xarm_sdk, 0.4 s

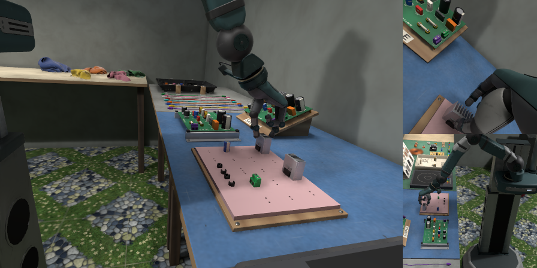R 82 -608 867, 3 -2 -100, -3 -100 2, 15, tips 15 26 125, 15 68 126, 6 44 74. Base. Camera -419 -305 1044, 91 -25 -33, -23 -97 8
arm.set_servo_cartesian([81.8, -607.8, 866.7, 179.1, -1.6, -1.5])
arm.set_gripper_position(134)
arm.move_thumb(14.9, 25.9, 124.5)
arm.move_index(15.4, 68.0, 125.5)
arm.move_middle(6.2, 44.0, 74.4)
base.move(0.0, 0.0, 0.0)

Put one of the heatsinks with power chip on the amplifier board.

arm.set_servo_cartesian([82.1, -607.1, 857.3, 178.9, -1.5, -1.6])
arm.set_gripper_position(124)
arm.move_thumb(14.9, 28.7, 124.5)
arm.move_index(15.3, 65.5, 125.5)
arm.move_middle(6.1, 44.0, 74.6)
